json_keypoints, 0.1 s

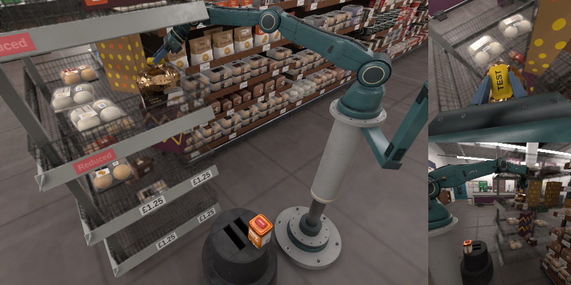R 783 -117 1048, 73 29 -61, 37 -93 0, 39. Camera 360 768 1363, 17 -75 -64, -98 -18 -6
{"arm": {"points": [695.0, -152.6, 1121.7, 772.4, -90.0, 1048.4, 794.0, -144.7, 1048.2]}}

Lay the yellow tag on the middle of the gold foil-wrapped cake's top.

{"arm": {"points": [696.1, -153.2, 1122.4, 780.9, -108.6, 1049.5, 788.3, -127.2, 1049.4]}}
